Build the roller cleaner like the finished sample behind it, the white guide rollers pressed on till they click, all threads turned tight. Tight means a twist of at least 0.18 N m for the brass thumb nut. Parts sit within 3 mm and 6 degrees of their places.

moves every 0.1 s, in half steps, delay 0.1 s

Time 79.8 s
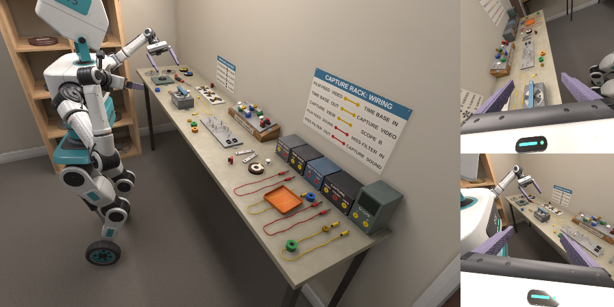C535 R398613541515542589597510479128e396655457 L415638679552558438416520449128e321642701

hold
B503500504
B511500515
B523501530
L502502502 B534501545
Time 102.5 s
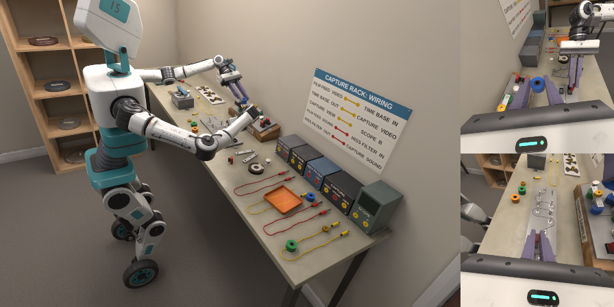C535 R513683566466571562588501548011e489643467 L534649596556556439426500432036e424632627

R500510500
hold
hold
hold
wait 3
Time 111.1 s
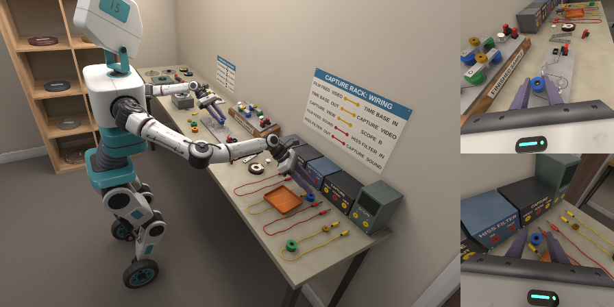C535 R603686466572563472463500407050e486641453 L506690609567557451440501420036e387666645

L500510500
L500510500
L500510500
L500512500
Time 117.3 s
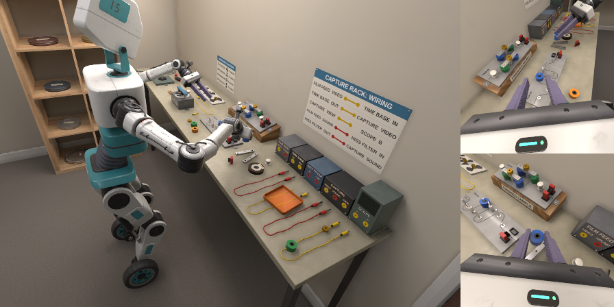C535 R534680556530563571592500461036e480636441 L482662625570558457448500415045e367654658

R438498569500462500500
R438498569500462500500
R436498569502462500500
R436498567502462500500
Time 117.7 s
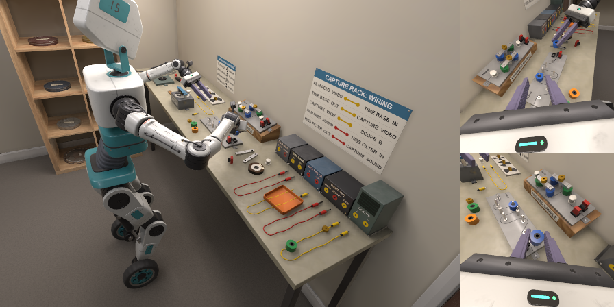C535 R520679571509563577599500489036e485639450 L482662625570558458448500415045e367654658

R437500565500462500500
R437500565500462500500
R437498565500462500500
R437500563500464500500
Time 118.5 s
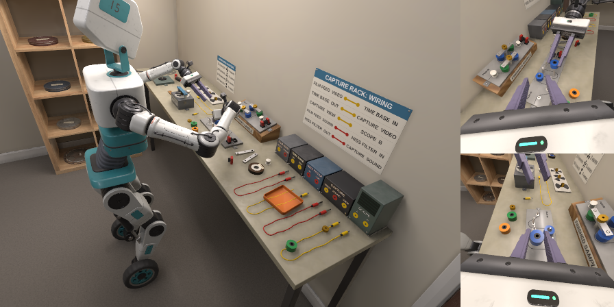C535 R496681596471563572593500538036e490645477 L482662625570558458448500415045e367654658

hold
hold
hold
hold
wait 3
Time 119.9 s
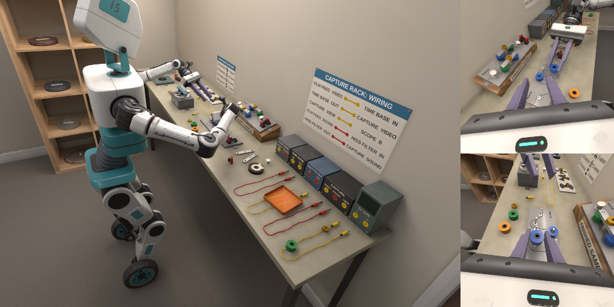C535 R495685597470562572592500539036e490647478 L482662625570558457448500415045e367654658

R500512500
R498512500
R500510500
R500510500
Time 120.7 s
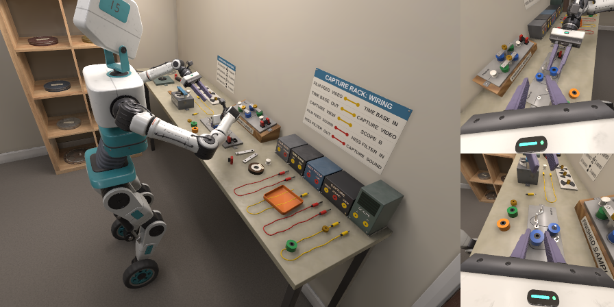C535 R495689597470562572592500539036e489649478 L482662625570558457448500415045e367654658

R500512500
R500510500
R500510500
R500510500
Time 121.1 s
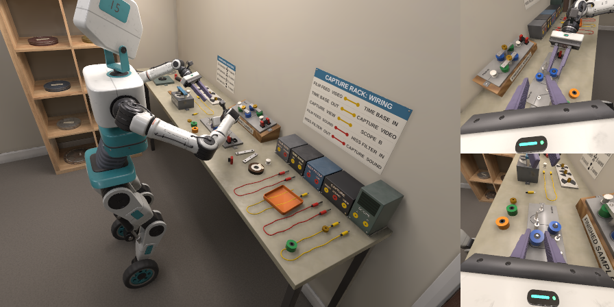C535 R495692597469562572592500539036e489650478 L482662625570558457448500415045e367654658

R500510500
R500508500
hold
hold
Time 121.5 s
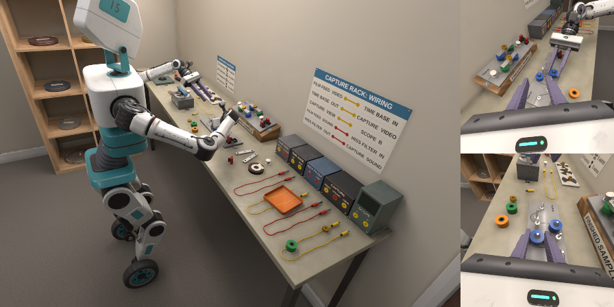C535 R495693597470562572592500539036e488651478 L482662625570558457448500415045e367654658

R500500500500500498510
R500500500500500498508
R502500500500500500500
hold
R500496500 L498504498500500500519
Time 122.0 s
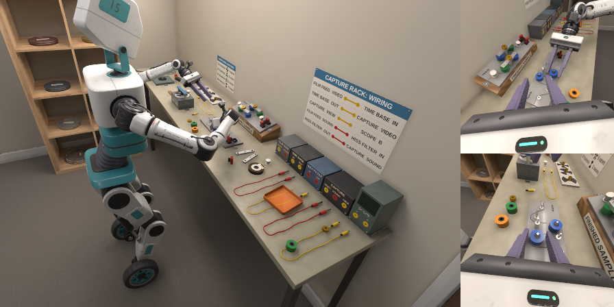C535 R495693597470563572592499539044e488651478 L482662625570558457448500415045e367654658

R500472498e507480495 L482520489500504502500
R505446493500504500485 L464538477503508504500
R520442473500516500500 L448556468503512504500
R539452451502526500500 L437568461505516505500
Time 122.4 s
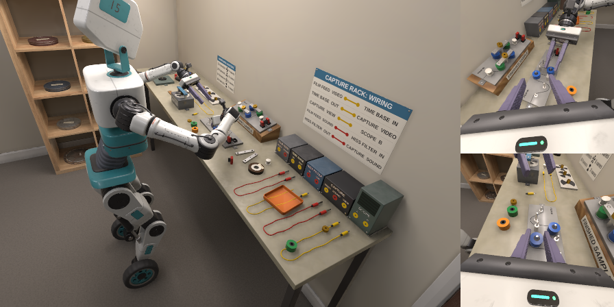C535 R497684594474563574594499534029e490646474 L475670620566559455444500417064e360656658

R547474438502532502500 L437570459505516507500
R550492433502536502500 L441564463503516506500
R552500431502536502500 L455552471503512506500
R552500429502536502500 L469534481503508504500
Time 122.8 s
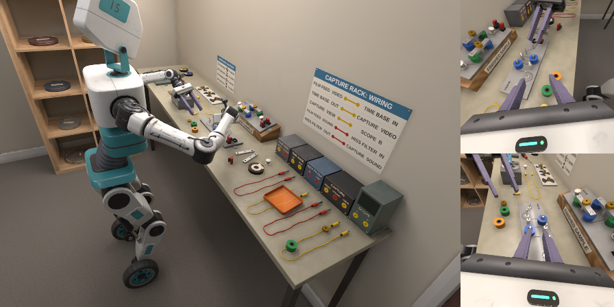C535 R506681582491561578599499512029e487642456 L464683613559563450436500424064e351657657

R552500429502536500500 L484516490
R552502429502536500500
R552502429502538500500
R552504429502538500500
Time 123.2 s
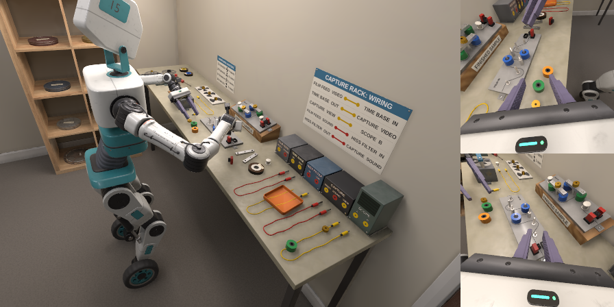C535 R519681564516560579598499481029e480639442 L461686611558564449434500425064e349657657

R552506429502536500500
R553512427502536500500
R553514427502538500500
R551516427502538500500
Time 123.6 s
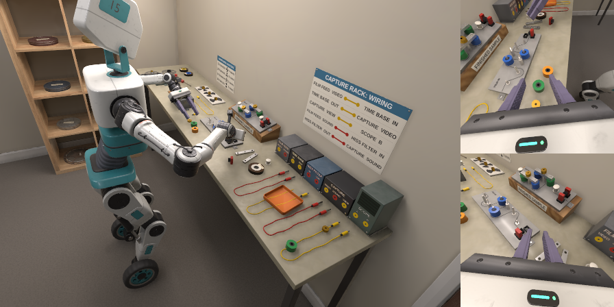C535 R529683550535558573591499458029e474636432 L461686611558564449434500425064e349657657

R548516430502534500500
R544516434502532500500
R534514448500526500500
R525510464500518500500
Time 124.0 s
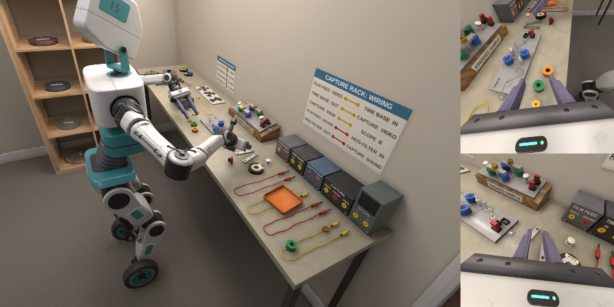C535 R539686536552557563577500437029e469635427 L461686611558564449434500425064e349657657

R513504482500510500500
hold
R500500500
hold
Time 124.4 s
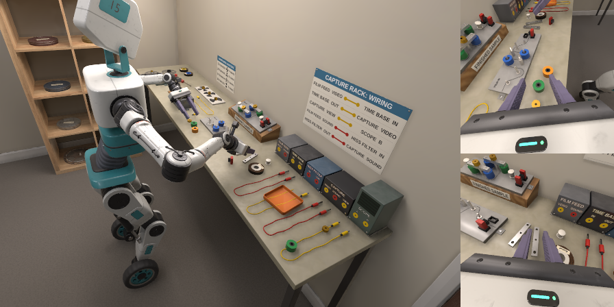C535 R541687532556557560573500432029e469635427 L461686611558564449434500425064e349657657

hold
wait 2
L507516493
L514532486
L514540488
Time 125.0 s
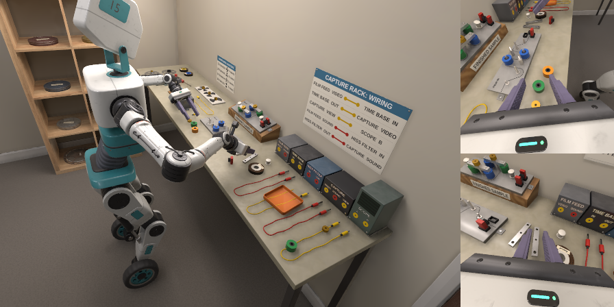C535 R541687532556557560573500432029e469635427 L463689610557564449434500425064e351659656

L509540493
L504536497
L500528500500500502500
L500516500
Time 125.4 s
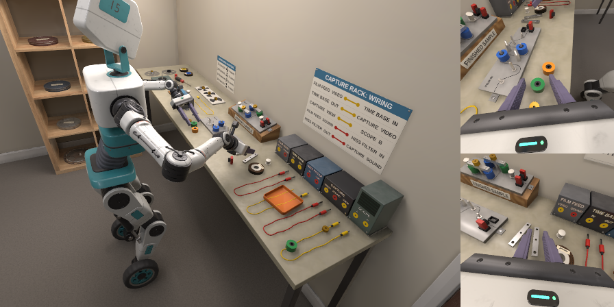C535 R541687532556557560573500432029e469635427 L464697609557565449434500425064e351662655

L500506500500500500500
L500500500
L500498500500500500460
L500498500500500500460
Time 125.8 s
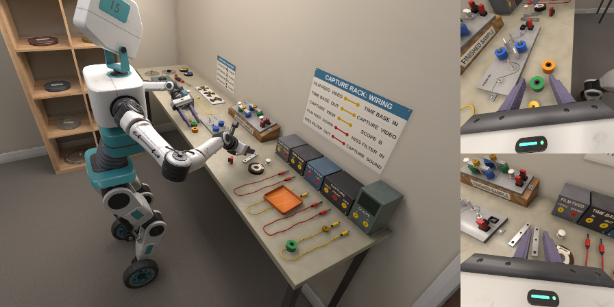C535 R541687532556557560573500432029e469635427 L464697609557564449433500425064e351662654

L500500500500500500460
L500500500500500500460
L500500500500500500464
hold
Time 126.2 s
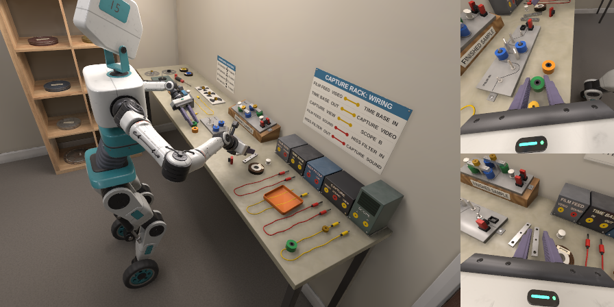C535 R541687532556557560573500432029e469635427 L464697609557564449433500425036e351662654

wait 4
L504478501
L514456502500502500500
L533444503500504500500
L553440504500506500500
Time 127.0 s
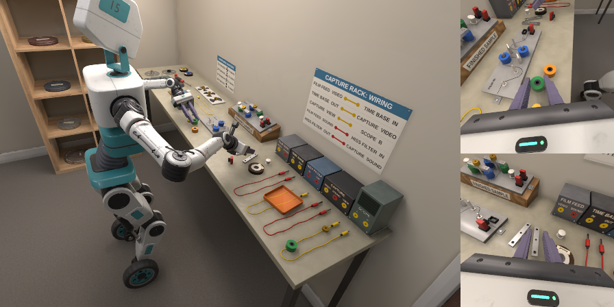C535 R541687532556557560573500432029e469635427 L467690609556564448432500426036e356661655

L566442506500506500500
L572452507500506500500
L570472507500506500500
L564490506502506498500
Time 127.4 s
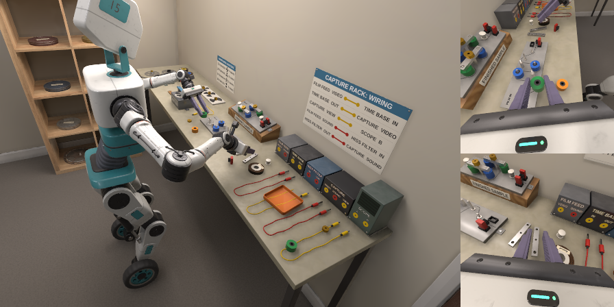C535 R541687532556557560573500432029e469635427 L482680611553565445428499430036e375660654

L539512504502504498500
L516524501
L504518501
hold
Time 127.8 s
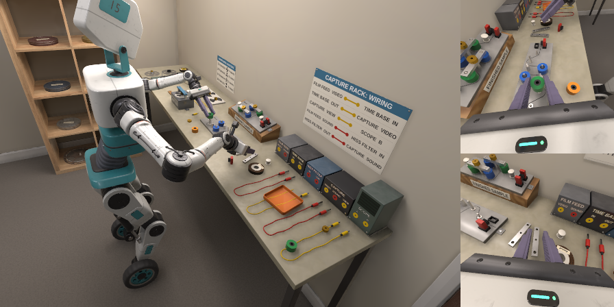C535 R541687532556557560573500432029e469635427 L488683611553564444427500431036e380661652

hold
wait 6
L500502500
L500506500
L500510500498500502500
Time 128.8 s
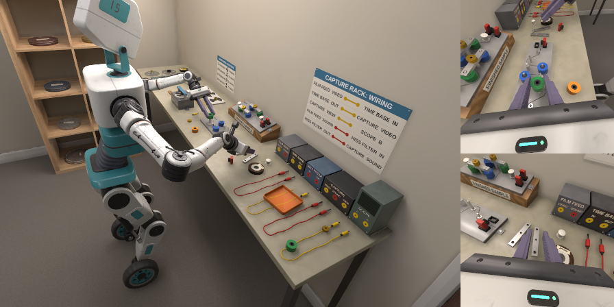C535 R541687532556557560573500432029e469635427 L488683611553564445427500431036e380661652

L500512500
L500510500500500500500
L500510500
L500510500
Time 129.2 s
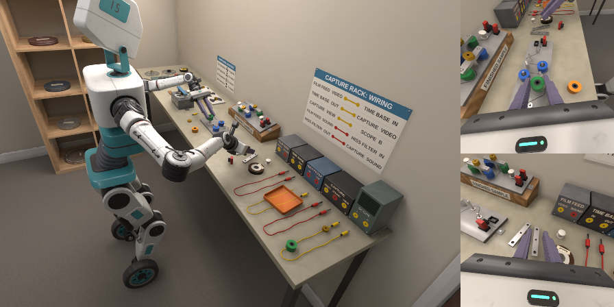C535 R541687532556557560573500432029e469635427 L488686611552564444427500431036e380662651

L500512500
L500510500
L500510500
L500510500
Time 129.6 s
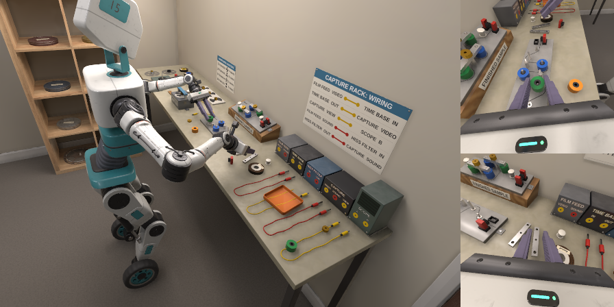C535 R541687532556557560573500432029e469635427 L488688611552564444427500431036e379663651

L500512500
L500512500
L500510500
L500510500
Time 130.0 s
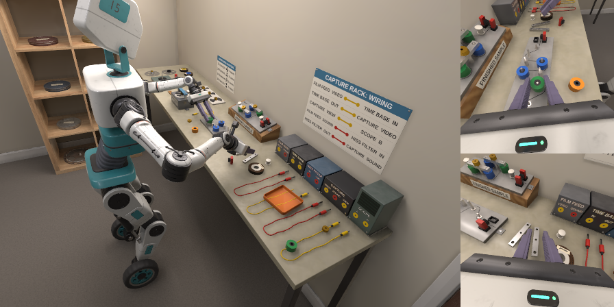C535 R541687532556557560573500432029e469635427 L488690611552564444427500431036e379664650

L500510500
L500510500
L500510500
L500508500
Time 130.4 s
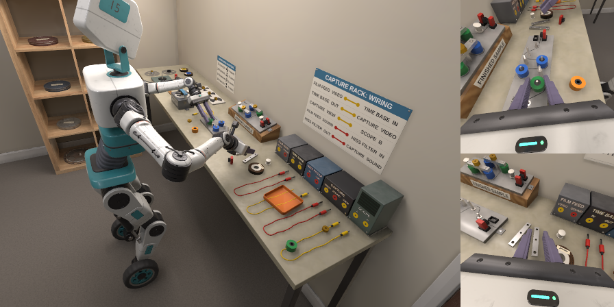C535 R541687532556557560573500432029e469635427 L488693611552564444427500431036e379665650

hold
hold
R507514507e507504507
R512530512500498500500e513510516 Le499494504
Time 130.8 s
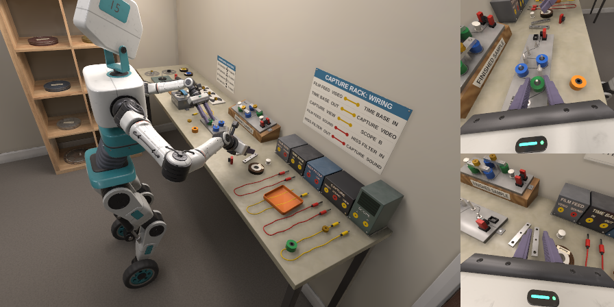C535 R542688533556557560573500432029e469636427 L488693611552564444427500431036e379665650

R514542514e515516520
R512544510
R505536507
R502526502
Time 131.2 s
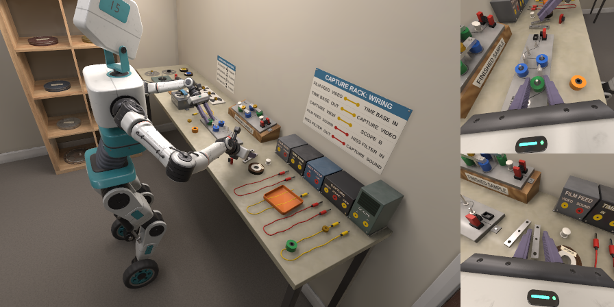C535 R544696535555557561574500433029e472639431 L488693611552564444427500431036e379664650

R500514500
R500504500
R500500500500498500500
R500500500500498500471
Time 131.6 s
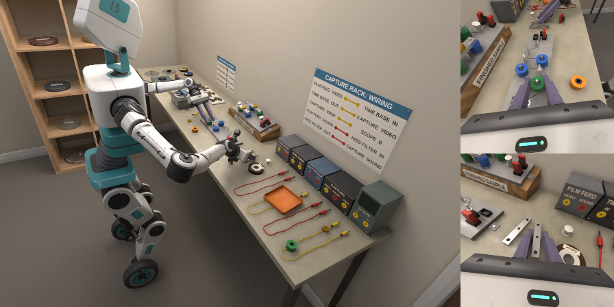C535 R544698535555557561574500433029e472640431 L488693611552564444427500431036e379664650

hold
R500500500
hold
hold
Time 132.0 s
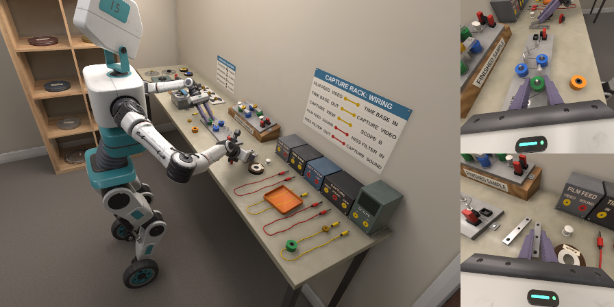C535 R544698535555557561575500433017e472640431 L488693611552564444427500431036e379664650

hold
hold
hold
L500502500500500500510
L500502500500500500509
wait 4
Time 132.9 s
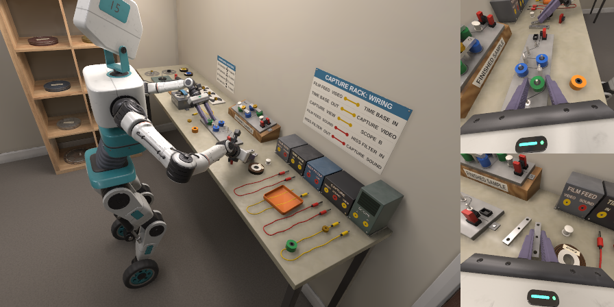C535 R544698535555557561575500433017e472640431 L488693611552564444427500431045e378664650

R500486500 L500484502
R498458502 L499456504500498500500
R490438516502494500500 L494428515498490498500
R474434539500482500500 L486412529497482494500
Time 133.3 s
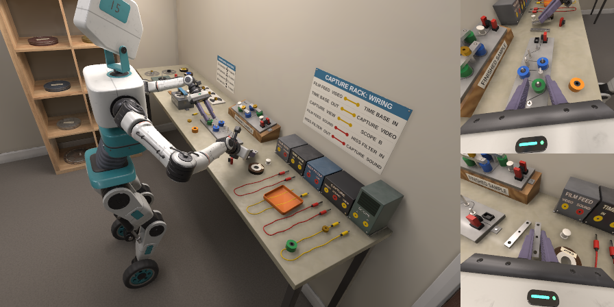C535 R543689538552557563577500436017e472637430 L487682614556563446431500428045e378662652

R459446559500472500500 L482410541495478493500
R448468571500466500500 L481412548495474493500
R445484576500464500500 L483428543495474493500
R445488576500464500500 L487448532495480495500
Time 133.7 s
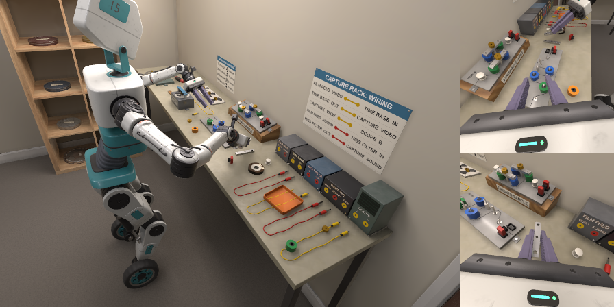C535 R533683551538557573589500454017e476636434 L483666622567559455444501417045e369656657

R445490574500464500500 L493470519495490497500
R445490574500464500500 L499488508
R445488574500462500500e527508544 L500498502500500500500
R445488574502462500500e528506550
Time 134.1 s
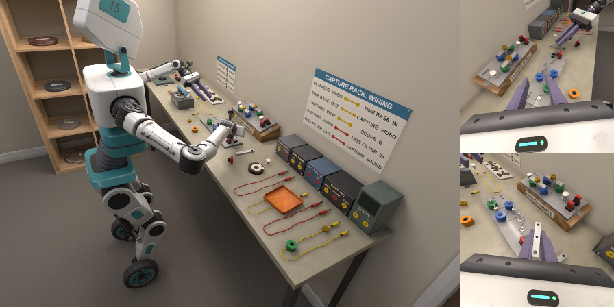C535 R520680569513558581599500484017e481639444 L482662625570557457448500415045e367655658

R445490572500464500500
R443494572500464500500
R445494572500464500500
R444494570500464500500
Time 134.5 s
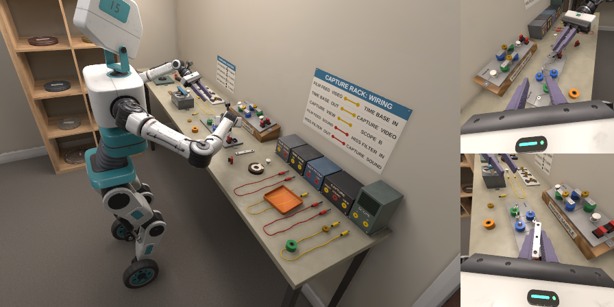C535 R507679585491558581599500511017e487642457 L482663625570558457448500415045e367655658

R444494570500464498500
R444498570502466498500
R446500565502466500500
R449502563500468500500
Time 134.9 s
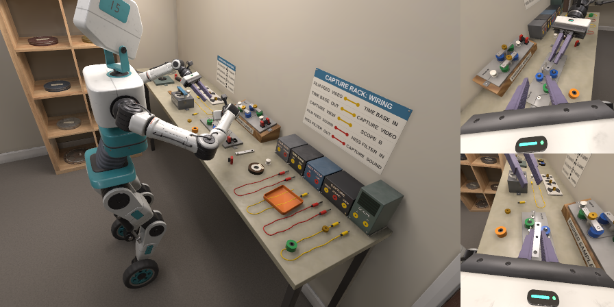C535 R496678598472557577594500534017e490645475 L482663625570558457448500415045e367655658

R459508551500474500500
R473520533500482500500
R486520516500492500500
hold
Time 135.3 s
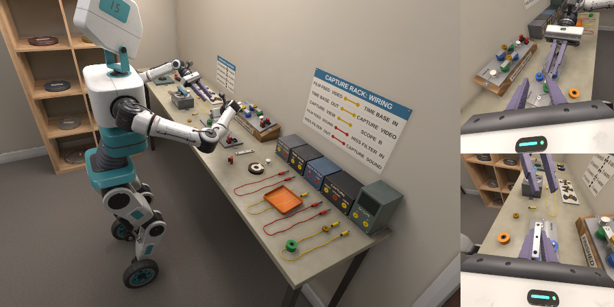C535 R490681606461557572588500547017e490647487 L482663625570557457448500415045e367655658

R500502500500500500500
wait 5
R500500500
hold
hold
R500502500
R500506500500498500500
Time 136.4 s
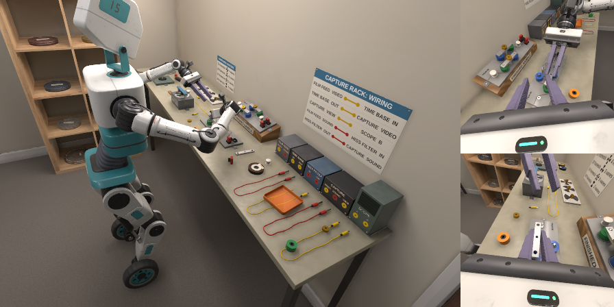C535 R490682606461557572588500547017e490647487 L482663625570557457448500415045e367655658

R500510500
R500510500
R500510500
R500510500
